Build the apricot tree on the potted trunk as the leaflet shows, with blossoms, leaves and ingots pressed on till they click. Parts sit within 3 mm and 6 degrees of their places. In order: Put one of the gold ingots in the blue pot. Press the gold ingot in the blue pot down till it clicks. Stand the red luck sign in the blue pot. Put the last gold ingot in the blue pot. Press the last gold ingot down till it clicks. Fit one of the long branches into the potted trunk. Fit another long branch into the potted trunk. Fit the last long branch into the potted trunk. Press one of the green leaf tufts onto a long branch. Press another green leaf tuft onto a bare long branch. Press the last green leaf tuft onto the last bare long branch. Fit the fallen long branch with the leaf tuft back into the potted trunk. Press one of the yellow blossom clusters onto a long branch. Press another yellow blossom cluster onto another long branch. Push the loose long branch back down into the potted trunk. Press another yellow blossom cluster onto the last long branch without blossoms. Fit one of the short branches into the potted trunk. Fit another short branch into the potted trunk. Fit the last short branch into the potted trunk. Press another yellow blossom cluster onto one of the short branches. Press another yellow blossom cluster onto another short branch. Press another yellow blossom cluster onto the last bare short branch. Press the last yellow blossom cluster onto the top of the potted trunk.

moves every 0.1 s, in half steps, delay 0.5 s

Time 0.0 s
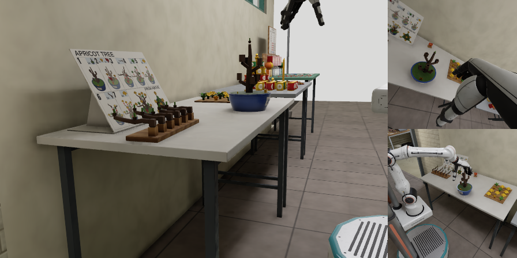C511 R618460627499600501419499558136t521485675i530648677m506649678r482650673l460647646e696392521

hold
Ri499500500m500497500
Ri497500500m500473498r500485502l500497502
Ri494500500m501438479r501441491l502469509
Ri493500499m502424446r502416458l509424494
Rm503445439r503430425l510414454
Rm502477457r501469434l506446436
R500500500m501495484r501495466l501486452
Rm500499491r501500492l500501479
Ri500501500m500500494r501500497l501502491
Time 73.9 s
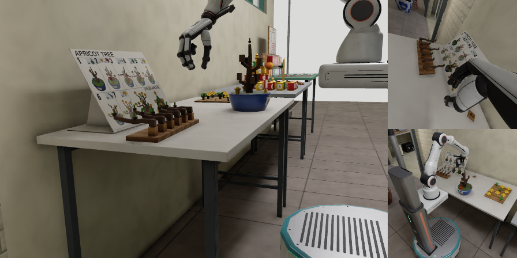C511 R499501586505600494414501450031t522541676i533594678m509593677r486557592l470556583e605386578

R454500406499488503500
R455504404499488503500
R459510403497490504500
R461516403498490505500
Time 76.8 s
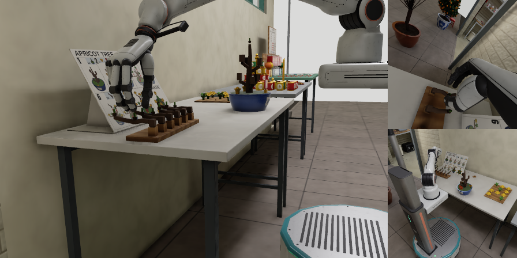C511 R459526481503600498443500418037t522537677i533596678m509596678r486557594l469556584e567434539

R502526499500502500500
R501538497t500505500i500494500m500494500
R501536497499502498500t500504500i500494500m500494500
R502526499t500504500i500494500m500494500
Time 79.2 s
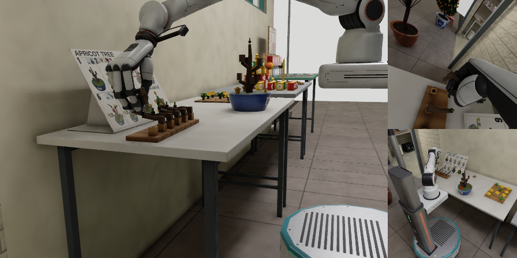C511 R459526482504600497440500420000t522561673i532573676m508571675r486558583l470559575e568431539

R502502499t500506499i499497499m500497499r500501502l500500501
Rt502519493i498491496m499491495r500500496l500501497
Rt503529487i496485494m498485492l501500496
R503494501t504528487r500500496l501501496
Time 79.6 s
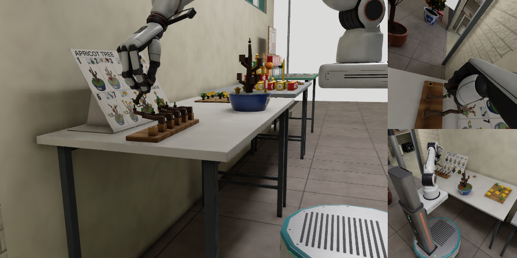C511 R463516494503600496430499429000t522557676i533574678m509573678r486557591l470555582e575415544

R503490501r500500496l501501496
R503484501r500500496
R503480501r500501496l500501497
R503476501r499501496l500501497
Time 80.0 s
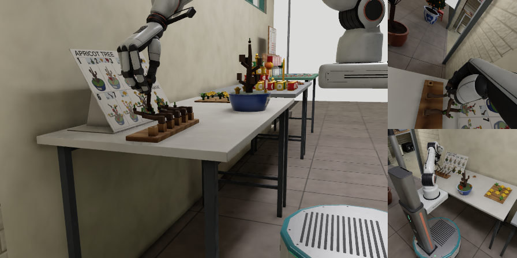C511 R463516494504600497430501428000t521561675i533572677m508572677r486557590l470556582e575416544

R501470502r499501496l500501497
R501466502r499501496l500501497
R503466501t504525489l500501497
R503468501r500502498l500501498
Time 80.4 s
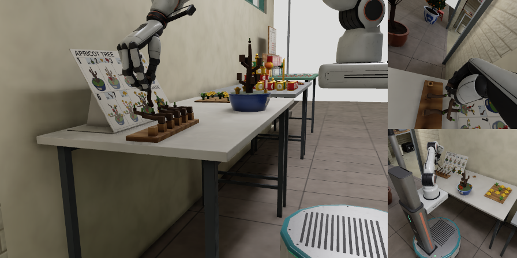C511 R463514494504600497430501428000t521562675i533573678m507570676r486557586l470557578e575415544

R503470501
R503476501r500502499l500501499
R503482501r499502499
R503490501
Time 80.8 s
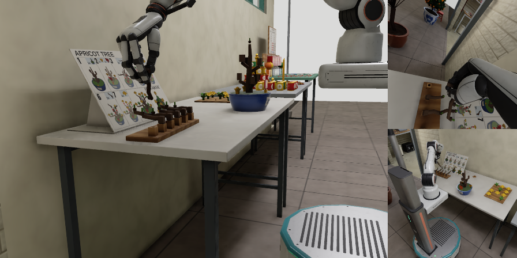C511 R463507494504600497430501429000t521562675i533573678m507570676r486558581l469558574e576412545

hold
hold
hold
hold
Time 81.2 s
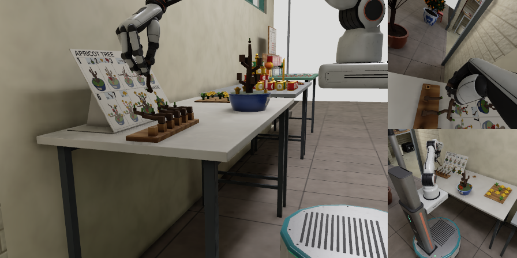C511 R463503494504600497430501429000t521562675i533572678m507570676r486560580l469560572e577411545

hold
Rt503525489
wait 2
R508496502
R515494503
R524492505
R530492508
R539492512
R547494517500498500500
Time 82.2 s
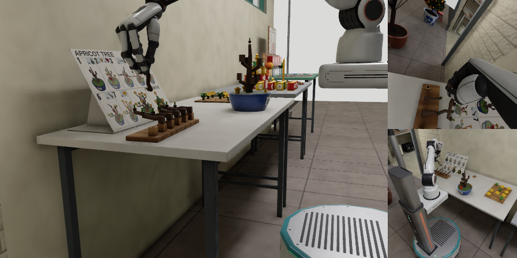C511 R463502494504600497430501428000t521562675i533572678m506570676r485561580l468560572e578411545

R551494526500496500500
R554498534
R554502543500498500500
R554506550500496500500
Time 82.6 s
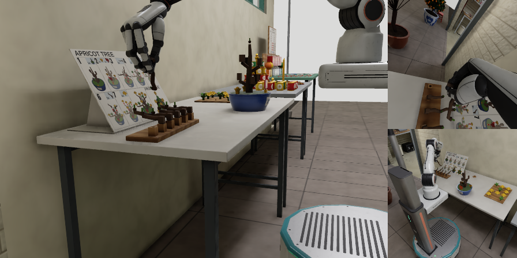C511 R468501495503600497430500429000t521562675i533572678m507570676r485561580l468560572e582404546

R549510559502496499500
R551516570
R551520579502496499500
R549520583
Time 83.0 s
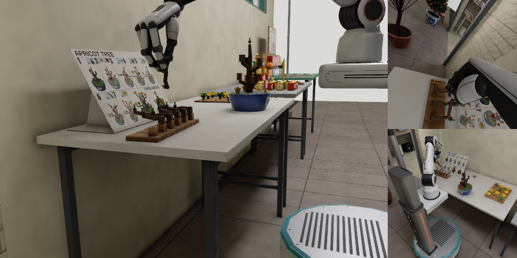C511 R479501501502600497431500427000t521562675i533572678m506570676r485561580l468560572e590395550

R546520586502496499500
R547520588
R549520587501496497500
R552520588499496498500
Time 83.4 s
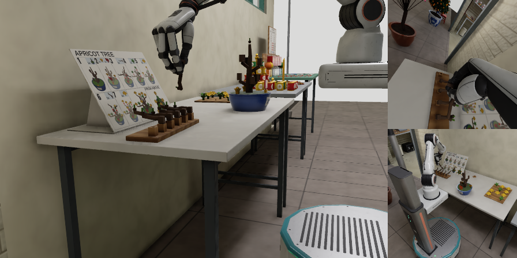C511 R490505515501600498433499426000t521562675i533572678m506570676r485561580l468560572e597389556

R551520582500496500500
R551524579502496499500
R546526570
R543528565502498499500
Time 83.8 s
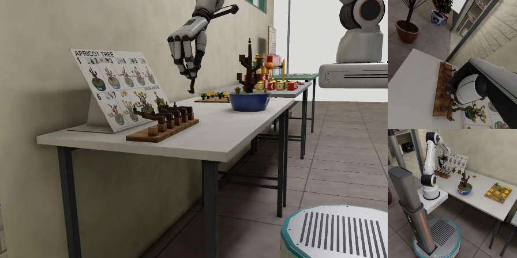C511 R500510534501600499435499424000t521562675i533572678m506570676r485561580l468560572e602386563

R541532557502496499500
R536534551
R531536542502498499500
R527534535502498499500
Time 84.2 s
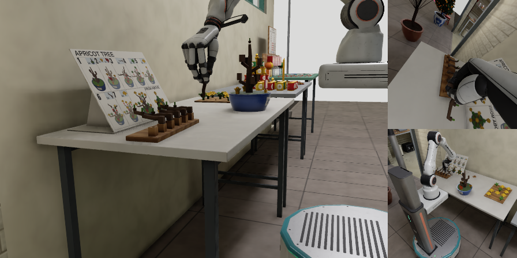C511 R510515552500600498437499423000t521562675i533572677m506570676r485561580l468560572e605384569

R523532528502498499500
R519530521
R511534512
R505538502
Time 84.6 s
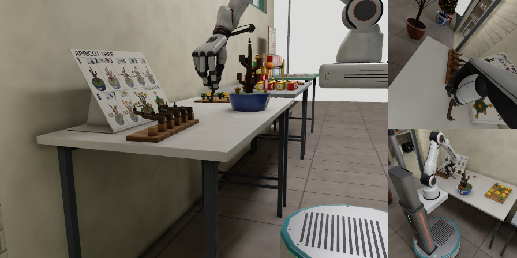C511 R518522565500600499438499421000t521562675i533572677m506570676r485561580l468560572e604386575

R502530492
R501520486
R502516483
R504518482t502522491i497488495m501490495
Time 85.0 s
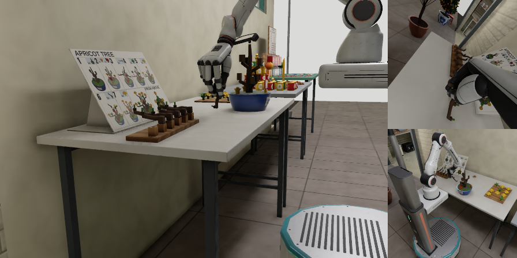C511 R523530570500600499439499421000t521562675i533572677m506570676r485561580l468560572e601388578

R505518484t501515494i498492497m501493497r500501499
R503518485t502509497i499495498m501497498r500501498l500500499
R503520485r500501499
R504520486t502511496i499494497m500495497l501500500
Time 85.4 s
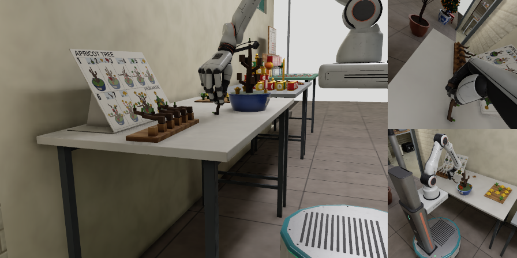C511 R523537568500600499439500421000t521562675i533572678m506570676r485561580l468560572e597391578

R503518489t501512496
R502514492i498493497
R502512495t501513495
R503508496t501514495m500494497
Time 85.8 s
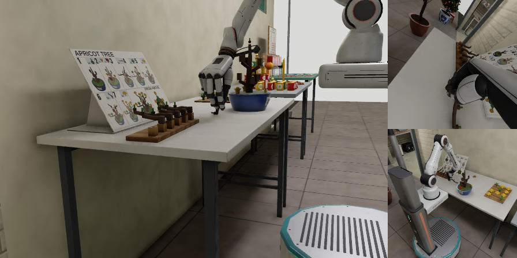C511 R523542564500600500439500421000t522561675i533572678m508571677r485562578l468560571e594393577

Ri498492497
Rt502515495m500493497
R502498499t502515494i497491497
Rt501516494m499492496
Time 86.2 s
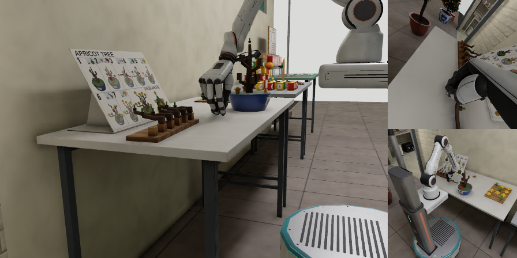C511 R523545562500600500439500421000t522561675i534572677m508571677r485562579l469560571e592395577

Rt501517493i497490496
R503498501m499491496
Rt501509497i499495498m500496498
Rt501500500i500501500m501500500l500500501
Rt500499500i500502500m500501500l500500501
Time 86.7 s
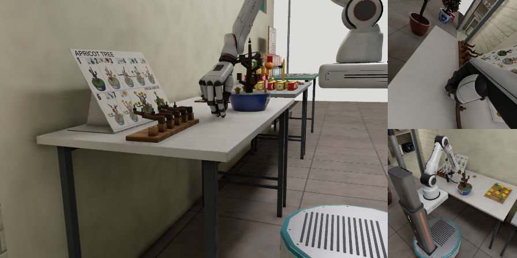C511 R523546562500600500439500421000t522561675i534573678m508571677r485562579l469560572e592395577

Rt500498500i499502500m500502500l501500500
Rt500498500i499502500m500503500l501500500
Rt500497500i500502500m500503500
Rt499491500i501510500m500511500r500497504l501497503
Rt499485501i500514500m500515500r500498504l500498503
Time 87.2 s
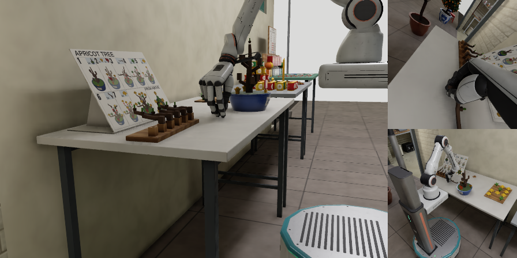C511 R523546562500600500439500421000t522560676i534574678m509571677r485562579l468560572e592395577

Rt499480501i500517500m500519501r500499507l500499506
Rt500485501i500513500m500514501r500499505l501499504
Rr501496506l502497505
Rr500497505l502498505
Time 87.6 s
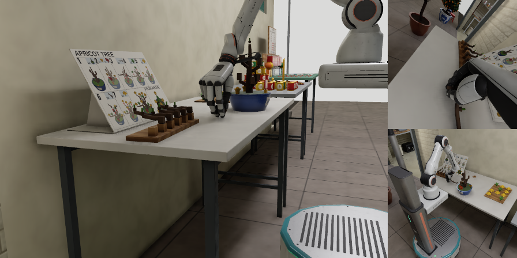C511 R523546562500600500439500421000t522557676i534577678m508575677r485562579l468560572e592395577

Rr500499506l501498504
Rr500500503l500500503
Rr500500503l500500502
hold
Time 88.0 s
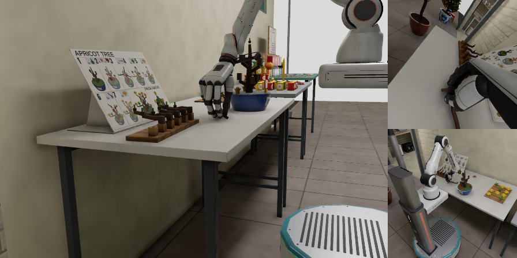C511 R523546562500600500439500421037t521537677i534595678m508595678r486559587l469557578e592395577

Rr500501501
hold
hold
R503482501t500503499m500499499
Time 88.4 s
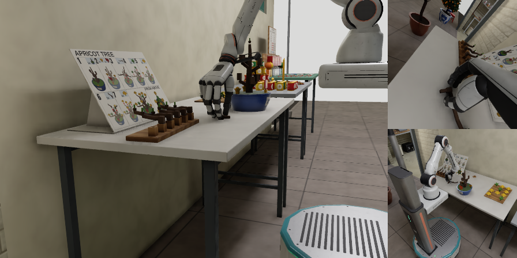C511 R523546562500600500439500421040t521536677i534597678m508597678r486556593l470555584e592395577

R503464501t500506499i499498500m500497499r500500498l501501499
R501454502t500502500i499500500m500499500r499500500l500501500
R501454502499502498500t500504500i499498500m500498500r500500499l500501499
R499460503493508492500t500497500i501500500m500501500r500500501l500500501
R497470504488514484500t500498500i501500500
R495480507485518478500
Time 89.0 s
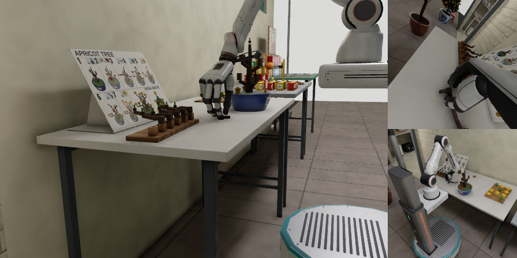C511 R523542562500600500439500421035t521539676i534596678m508595677r486557593l470555584e594393576

R495484507484522475500
R497486506484524475500
R497488506484524475500
R495490507485522474500
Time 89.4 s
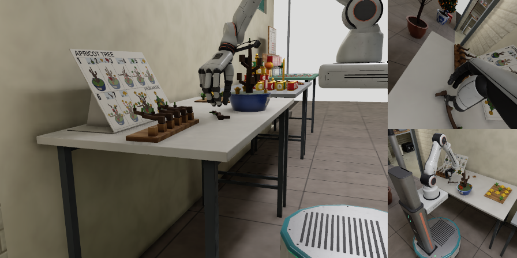C511 R523534562505600495434500424036t521538676i534596678m508595677r486557593l470556584e598390576

R495492507488522475500
R497492506488522475500
R498494505489522472500
R497496506491522473500
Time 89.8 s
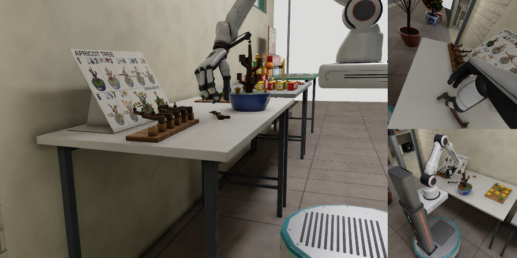C511 R522531562522595480423505437037t521538676i534596678m508596677r486557594l470556584e595393579

R497496506491524473500
R497494506491524473500
R498496505493522472500
R498498505493522472500
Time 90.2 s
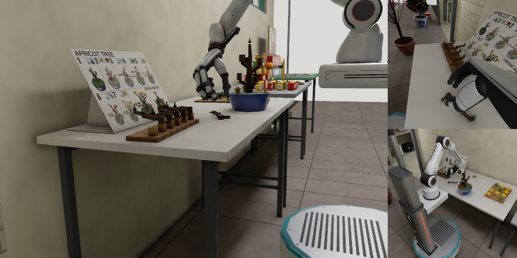C511 R522529563537586466415517450037t521538676i534596678m508596677r486557594l470556584e592397582

R498498505495522471500
R498498505496520472500
R500498504498522471500
R501498506498522471500
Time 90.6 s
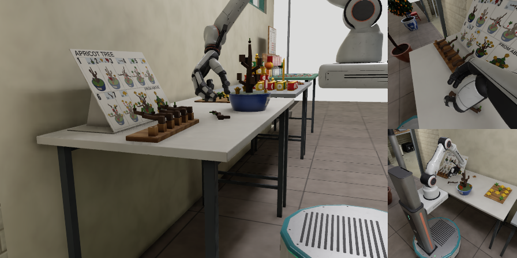C511 R522528564547574453413533464037t521538676i534596678m508596677r486557594l470556584e589400584

R501498506499522470500
R500500504499522470500
R500500504500522472500
R503502505502522471500
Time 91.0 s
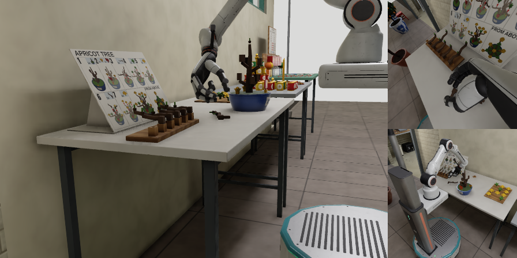C511 R521527564554561441417551478037t521538676i534596678m508596677r486557594l470556584e586404586

R501500506504522470500
R502500503504522470500
R502502503505522472500
R504502503506520474500
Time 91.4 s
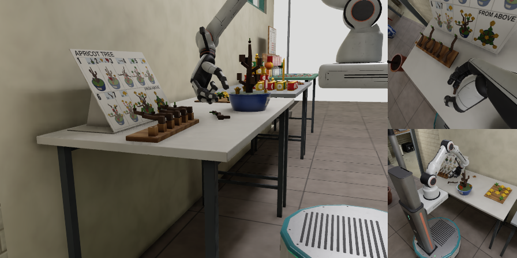C511 R521527565555548431428569491037t521538676i534596678m508596677r486557594l470556584e584407587

R505502504506520474500
R504500503506520474500
R504498503507520475500
R503498501508518477500
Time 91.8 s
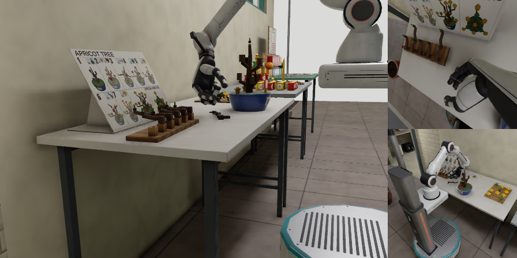C511 R521527565551538423445584505037t521538676i534596678m508596677r486557594l470556584e582409588

R505500502508518477500
R505500502508518477500
R505498502508518477500
R503498501511518478500
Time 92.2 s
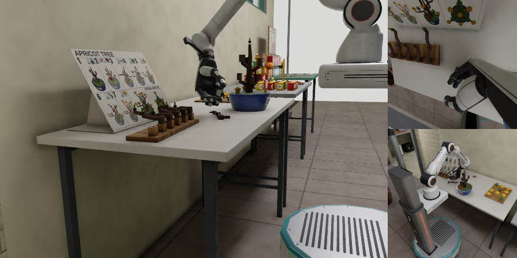C511 R521527566545532416465592516037t521538676i534596678m508596677r486557594l470556584e582410588

R504498500511518478500
R504498500510520476500
R505498502512520477500
R504498503512520477500
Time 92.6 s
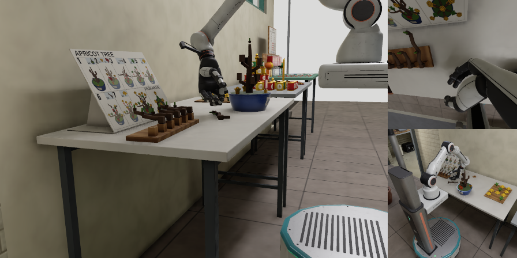C511 R521527566537530412485595526037t521538676i534596678m508596677r486557594l470556584e581410587

R504498503512522477500
R505500502514522476500
R505498502515520478500
R504500503517522477500
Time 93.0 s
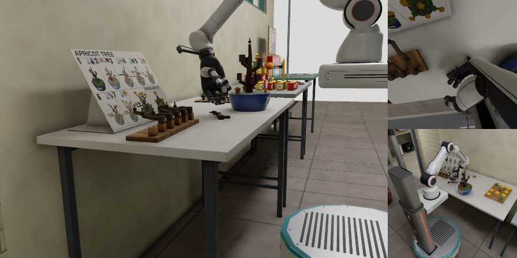C511 R522527566528532410507593535037t521538676i534596678m508596677r486557594l470556584e581410586

R504502503517522477500
R504504503517522477500
R504504503518522479500
R504504503518522479500
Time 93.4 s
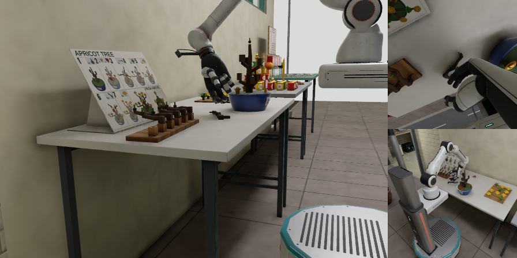C511 R522528566518538409530586542037t521538676i534596678m508596677r486557594l470556584e581409584

R504504503519522480500
R504506503520522479500
R504506503520524479500
R502506503521524481500
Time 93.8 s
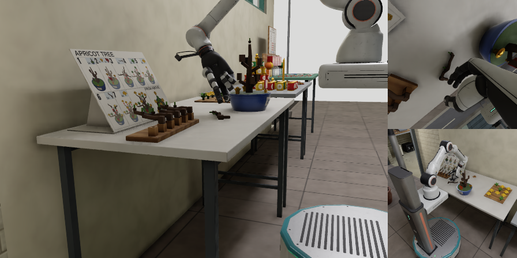C511 R522529567509548413552573545037t521538676i534596678m508596677r486557594l470556584e581409583

R502504503521524481500
R503504501521524481500
R503504501522522483500
R503502501522522483500
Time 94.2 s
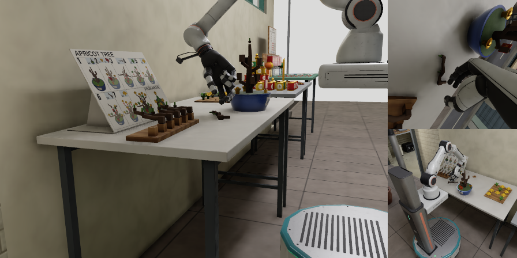C511 R521531568502560420570556543037t521538676i534596678m508596677r486557594l470556584e580409580

R503502501523524485500
R503504501523524485500
R502502499523524485500
R502502499524524486500
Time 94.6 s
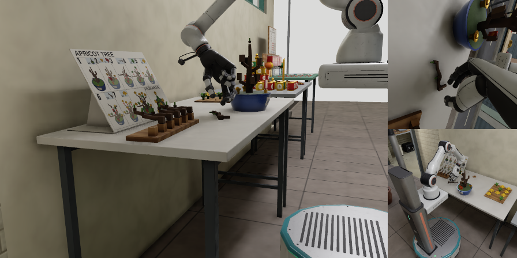C511 R521533569497573431585538537037t521538676i534596678m508596677r486557594l470556584e579410578

R503502498524524486500
R503502498524522486500
R501500497525522488500
R499500498525524488500
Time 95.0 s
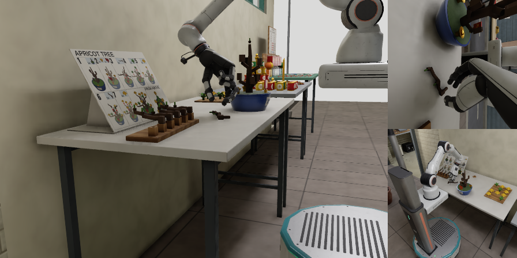C511 R521535570495584447594522525037t521538676i534596678m508596677r486557594l470556584e577411575

R501502497525524488500
R501502497526524490500
R501500497525522491500
R502502499523520492500
